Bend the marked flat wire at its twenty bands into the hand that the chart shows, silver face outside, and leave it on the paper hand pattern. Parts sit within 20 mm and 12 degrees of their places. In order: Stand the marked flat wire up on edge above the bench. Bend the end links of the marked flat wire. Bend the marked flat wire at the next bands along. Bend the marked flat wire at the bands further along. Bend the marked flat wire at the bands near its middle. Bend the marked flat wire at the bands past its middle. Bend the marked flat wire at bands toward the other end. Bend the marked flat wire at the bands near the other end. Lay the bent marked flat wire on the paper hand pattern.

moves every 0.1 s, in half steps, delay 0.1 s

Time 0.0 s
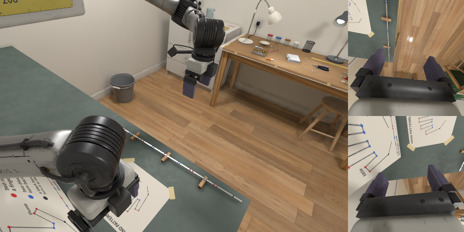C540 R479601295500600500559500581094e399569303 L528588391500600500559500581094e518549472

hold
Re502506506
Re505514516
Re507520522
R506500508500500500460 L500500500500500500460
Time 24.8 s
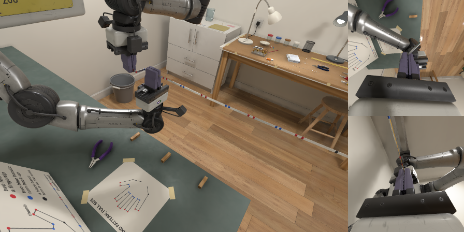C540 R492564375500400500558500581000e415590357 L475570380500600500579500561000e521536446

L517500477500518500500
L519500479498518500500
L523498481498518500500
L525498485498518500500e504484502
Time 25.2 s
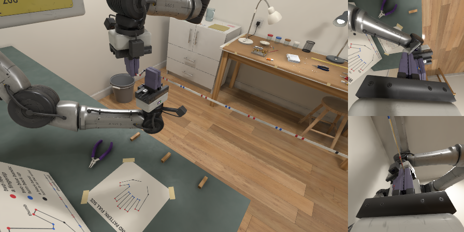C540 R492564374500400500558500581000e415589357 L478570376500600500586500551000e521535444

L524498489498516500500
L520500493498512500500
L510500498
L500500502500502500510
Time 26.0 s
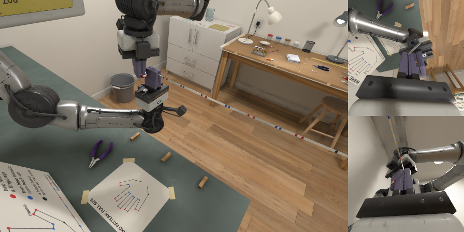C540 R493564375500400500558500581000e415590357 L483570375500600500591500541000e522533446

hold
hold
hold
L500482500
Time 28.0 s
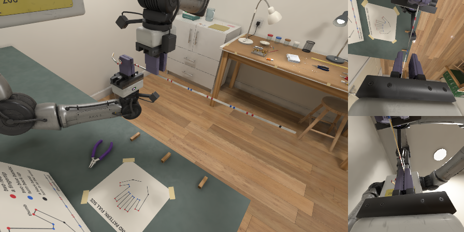C540 R471564390500400500558500581000e396599358 L494565374500600500558500581018e523531449

L502534498502502500482
R500500502500500498500 L500528500
L500510500500500500500
R502500500
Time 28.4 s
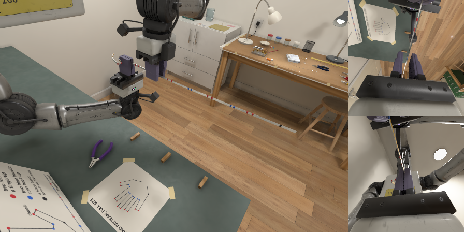C540 R471564390500400500558500581000e397599358 L494570373500600500559500581013e522533449

hold
hold
R500500500500500500510
R500500500500500500508
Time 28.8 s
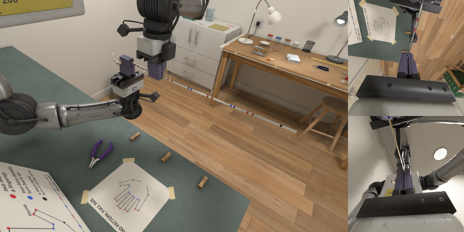C540 R471564390499400500558500581000e397599358 L495570373500600500559500581000e522533450

hold
hold
R504500498
R519500485
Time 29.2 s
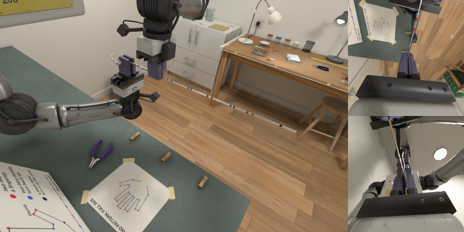C540 R471564390500400500558500581007e397599358 L495570373500600500559500581000e522533450

R535500475
R529498479
hold
hold
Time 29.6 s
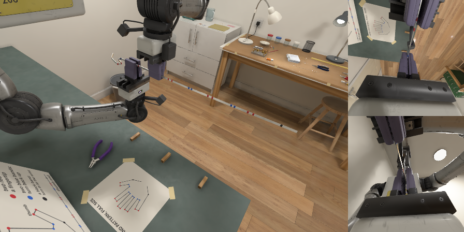C540 R477564386499400501558500581007e401597358 L495569373500600500559500581000e522533450

R498502500502500502493
R500500500
R500500500500500500500
hold
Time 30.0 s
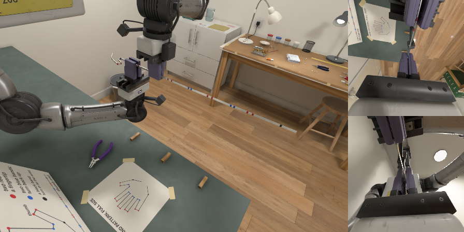C540 R476564387500400500558500581005e401598358 L495570373500600500559500581000e522533450

hold
hold
R500500498
R493500486500502500500
R487500471500504500500
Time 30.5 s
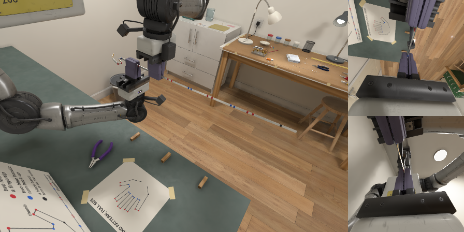C540 R476564386500400500558500581000e401597358 L495570373500600500559500581000e522533450

R486500459500506500500
R494500454500508500500
R506500454500508500500
R514500455500508500500
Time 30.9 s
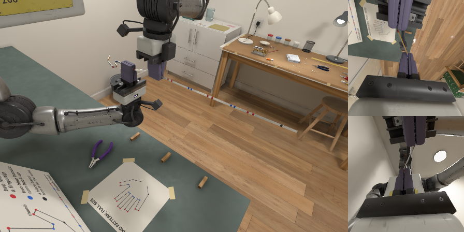C540 R474564380500400500561500579000e398598354 L495570373500600500558500581000e522533449

R519500463e515490481
R519500473502504500500e518492487
R512500488
R504500500500502500510
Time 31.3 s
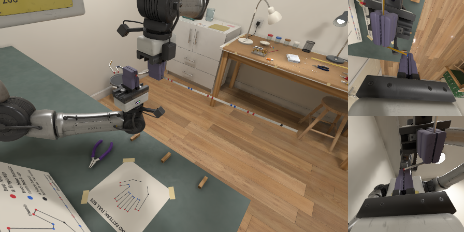C540 R477564372500400500564500577000e400597350 L495570373500600500559500581000e522534450

R500500504500502500508
hold
hold
hold
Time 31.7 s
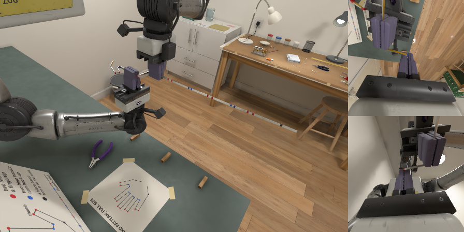C540 R478564372500400500565500576000e400597350 L495570373500600500559500581000e522534450

hold
R498500502
R490500508
R484500513
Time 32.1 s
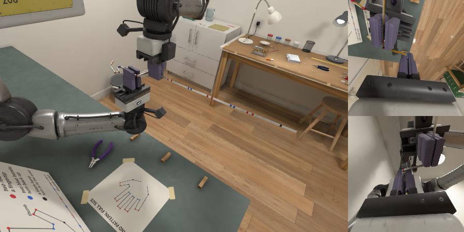C540 R478564372500400500565500576007e400597351 L495570373500600500559500581000e522534450

R486500511
hold
hold
R500500500500500500493
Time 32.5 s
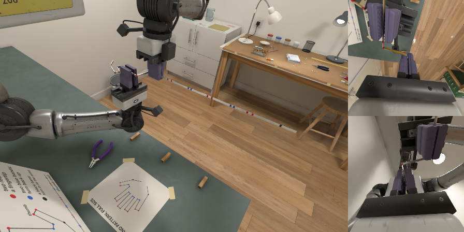C540 R475564374500400500565500576007e398598351 L495570373500600500559500581000e522534450

hold
hold
hold
L500500500500500500510
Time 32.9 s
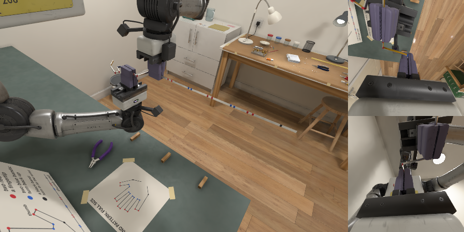C540 R475564374500400500565500576001e398598351 L495570373500600500559500581000e522534450

L500500500500500500508
hold
hold
hold
hold
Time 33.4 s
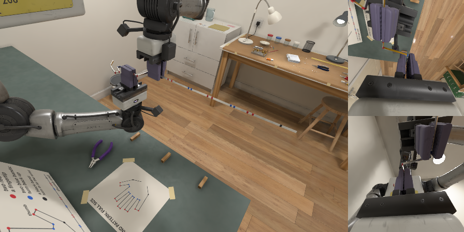C540 R475564374500400500565500576000e398598351 L495570373500600500559500581007e522534450

L502500498
L512500490
L521498483
L518498487
L508500496
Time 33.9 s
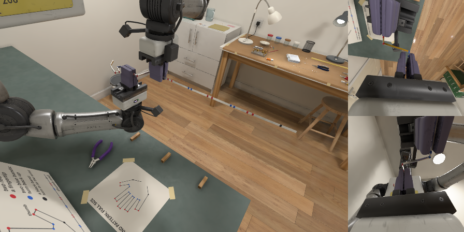C540 R475564374500400500565500576000e398598351 L497570372500600500559500581007e522533449

hold
hold
L500500500500500500493
hold
hold
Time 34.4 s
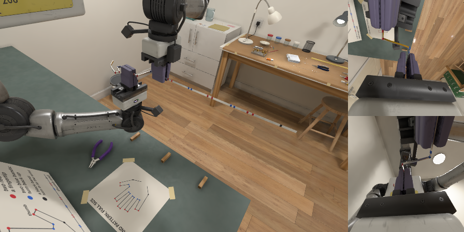C540 R475564374500400500565500576000e398598351 L498569371500600500559500581007e522533448

hold
R502500492
R505500478500504500500
R513500467500508500500
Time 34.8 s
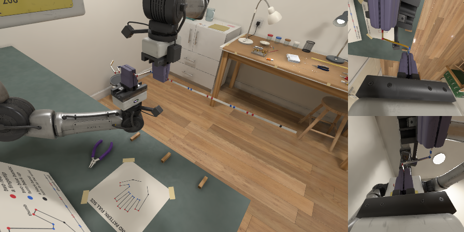C540 R475564374500400500565500576000e398598351 L498570371500600500559500581000e522533448

R523500467500510500500
R531500473500512500500
R535500477500512500500
R537500480500512500500
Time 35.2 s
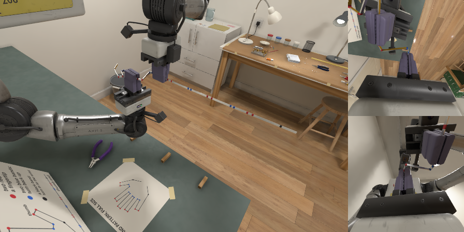C540 R480564368500400500569500572000e402596350 L498569371500600500558500581000e522533448

R541500486500512500500
R540500492500510500500
R532500497500508500500
R520500501500506500500
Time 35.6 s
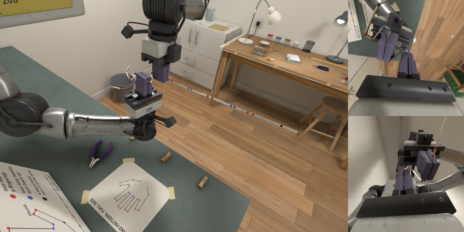C540 R488564366500400500574500567000e409592352 L498569371500600500558500581000e522533448

R506500504
R500500504500502500510
R498500502500502500506
hold
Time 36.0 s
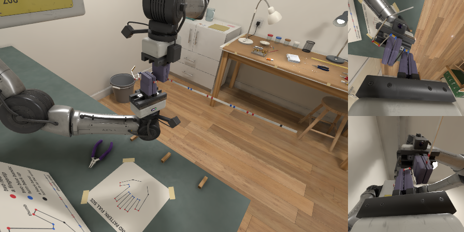C540 R490564366500400500576500565000e412591353 L498570371500600500559500581000e522533448

hold
hold
R500500500
hold
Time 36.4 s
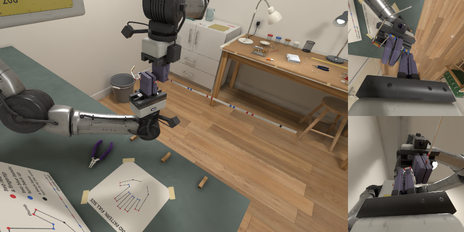C540 R490564367500400500576500565003e412591354 L498570371500600500559500581000e522533448

hold
hold
R500518500
R500532500
R500534504500496500500 L492500506
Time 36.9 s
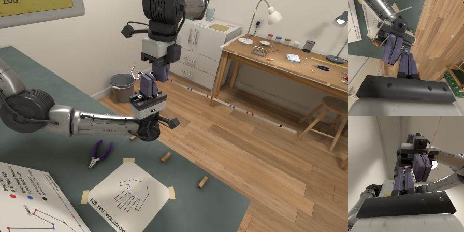C540 R490565367499400500576500565003e412591354 L498569371500600500559500581000e522533448

R498524510500492500515 L481500515
R499512522500486500500 L459500530
R497504532500480500500 L440500542
R497500536500478500500e502498508 L432500551
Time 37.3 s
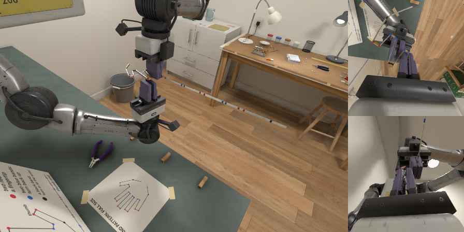C540 R490571370500400500571500570012e413591356 L492569375500600500559500581000e522534450

R497500536500478500500e502498508 L434500551
R499492530500482500500e500500506 L446500540500500500500
R499488522500486500500e498502502 L459500530
R498490510 L477500515
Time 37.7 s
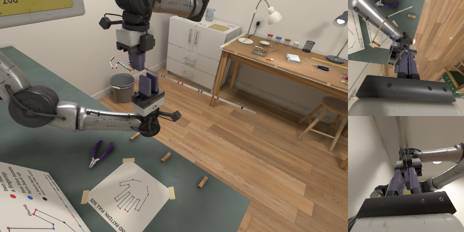C540 R489570377500400500560500580018e414591358 L479569385500600500559500581000e522536453

L492500504
R500500500500500500500
hold
R500498500
R500482500 L500500500
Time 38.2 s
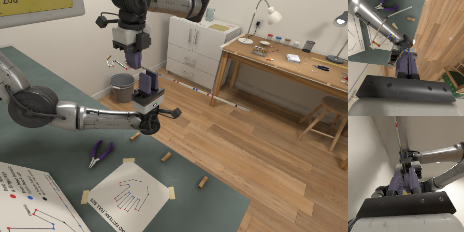C540 R489569377500400500559500581018e414591358 L477569386500600500559500581000e522537453

R502466500
R502472500
R500490498
hold
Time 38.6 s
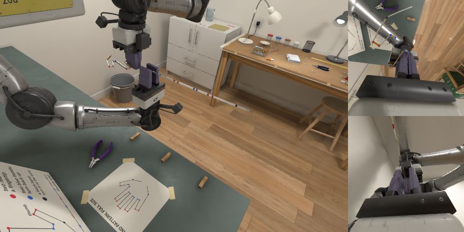C540 R489564377499400500559500581018e413591357 L477569386500600500559500581000e522537453

R500502500500500502482
hold
R500500500
hold
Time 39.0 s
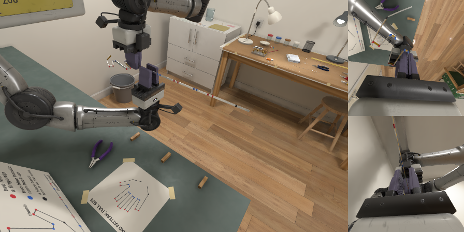C540 R489564377500400500559500581018e412592357 L477569386500600500559500581000e522537453

hold
hold
hold
hold
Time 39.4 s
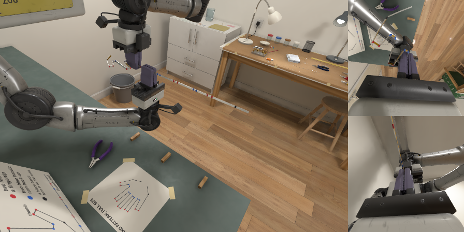C540 R489564377500400500559500581001e412592357 L477569386500600500559500581000e522537453

R500500500500498500500 L500500500500502500500
R502500502500488500500 L504500504500510500500
R502500504500476500500 L508500510500520500500
R504500506500466500500 L510500512500526500500
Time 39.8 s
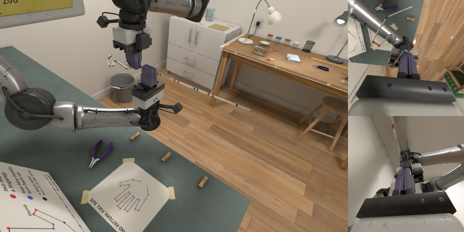C540 R489564378500400500554500584000e412591357 L478570386500600500563500578000e522536453

R502500506500462500500 L510500510500530500500
R500500504500460498500 L510500508500532500500
R500500506502458498500 L510500508500532500500
R500500506502458500500 L512500508500532498500
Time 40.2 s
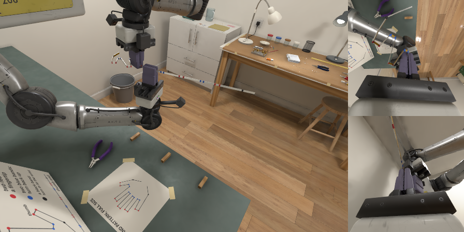C540 R490564379500400500530500596000e414590356 L479569388500600500578501562000e522535456

R500500506500458500500 L512500508500532498500
R498500506500458500500e510490488 L512502506500532500500e504486510
R498500506500460500500 L512502504502532500500
R498500506500466498500 L512500504502528500500
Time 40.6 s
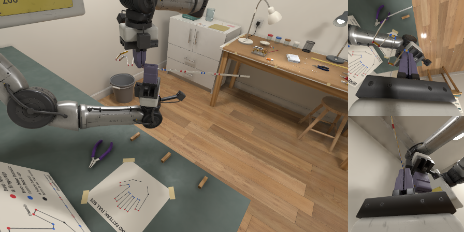C540 R490564380501400500500500600000e416589355 L481570389500600500591501542000e523534459

R498500504500474498500 L508500502500520500500
R498500504500484500500 L504500502500510498500
R498500502500494500510 L498500498500504498500
R498500500500498500508
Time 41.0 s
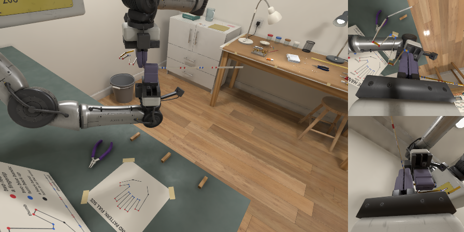C540 R490564381500400500484500599000e417588354 L482569390500600500595500530000e523532460

hold
hold
R504500502
R522500505500498500500
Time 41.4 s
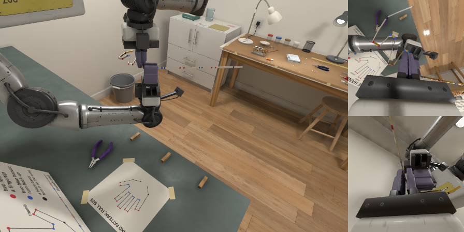C540 R490564381500400500484500599008e417588353 L482569389500600500595500530000e523532459

R542500508500496500500
R555498512500494498500
R551498512500494500500
R530498509
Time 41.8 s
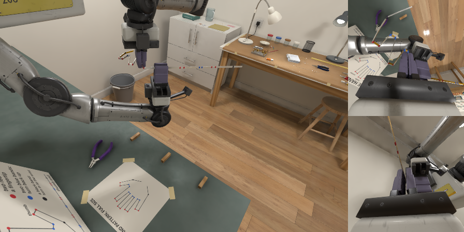C540 R499564383500400500481500598007e424583359 L482569389500600500595500530000e523532459

hold
hold
R500502500500500500493
hold
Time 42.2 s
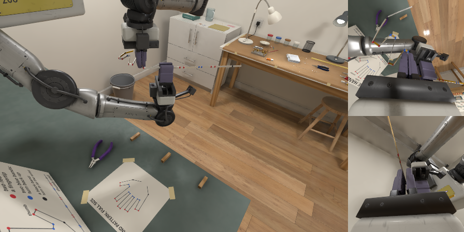C540 R501564384500400500480500598007e429579363 L482569389500600500595500530000e523532459

R500500500
hold
R500498500500498500500 L500500500500502500500
R500500506500488500500 L500500500500510500500
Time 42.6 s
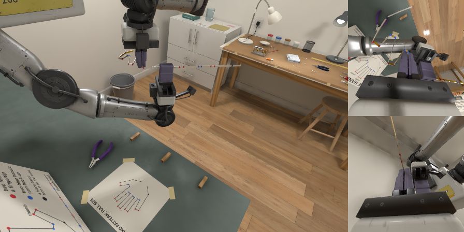C540 R501564384500400500480500598001e429579364 L482569389500600500595500530000e523532459

R499500514500478500500 L500502498500518500500
R499500520500470500500e504496502 L502502498500526500500
R497498524500464500500e506496502 L504500498500530502500
R497498524500462500500e502498502 L504500500500532502500
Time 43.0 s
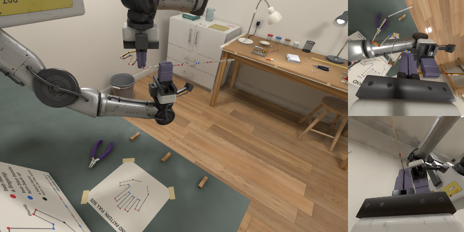C540 R501565387500400500463500593001e429579364 L483570389501600500599499516000e523532459

R495498524500462500500e500500504 L504500500500532500500
R493498522500462500500e498502502 L504500498498532500500
R491498522500462500500e496502500 L506500496498532500500
R491500522498462500500 L506500496500532500500
